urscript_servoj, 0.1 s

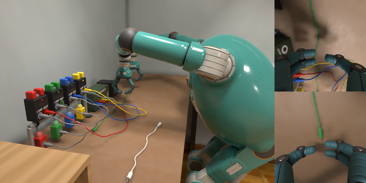R joints 112 82 -85 97 92 -85 39, 546 -355 57, 1 -15 -99, 100 2 1, 19, tips 0 -19 129, 12 18 130, -12 17 131. L joints 134 27 -98 76 107 -82 71, 520 -42 58, 0 14 -99, -100 4 0, 19, tips 0 19 130, 12 -17 130, -12 -17 131. Torso joints 345. Base. Camera 150 1046 414, 25 -93 -29, -97 -26 0
servoj([1.9629, 1.4366, -1.4792, 1.6914, 1.6040, -1.4855, 0.6784]) # right
rq_move(217) # right
set_thumb([0.000, -0.019, 0.129]) # right
set_index([0.012, 0.018, 0.130]) # right
set_middle([-0.012, 0.017, 0.131]) # right
servoj([2.3362, 0.4708, -1.7152, 1.3324, 1.8760, -1.4249, 1.2458]) # left
rq_move(217) # left
set_thumb([0.000, 0.019, 0.130]) # left
set_index([0.012, -0.017, 0.130]) # left
set_middle([-0.012, -0.017, 0.131]) # left
set_torso([0.345])
set_base([0.000, 0.000, 0.0000])

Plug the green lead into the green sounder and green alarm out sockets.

servoj([1.9499, 1.4063, -1.5182, 1.7079, 1.5732, -1.4344, 0.6823]) # right
set_index([0.012, 0.018, 0.131]) # right
set_middle([-0.012, 0.018, 0.131]) # right
servoj([2.3351, 0.4713, -1.7150, 1.3330, 1.8754, -1.4241, 1.2443]) # left
set_index([0.012, -0.018, 0.130]) # left
set_base([0.000, 0.000, -0.0003])
